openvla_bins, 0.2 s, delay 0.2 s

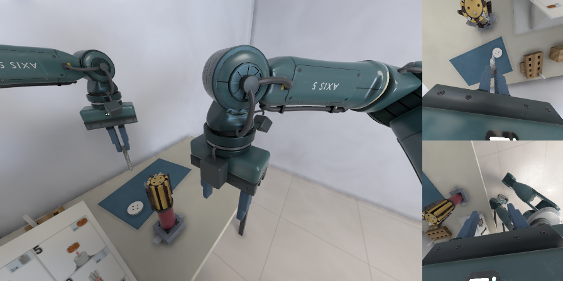R 23 112 263, -1 87 49, 80 30 -52, 64. L -259 17 414, -1 87 49, -88 23 -42, 10. Base. Head -9 29. Camera 530, 0 -87 -49

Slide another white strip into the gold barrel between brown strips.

128 128 128 128 128 128 147 156 124 106 128 67 95 0 128 128 128 128 128
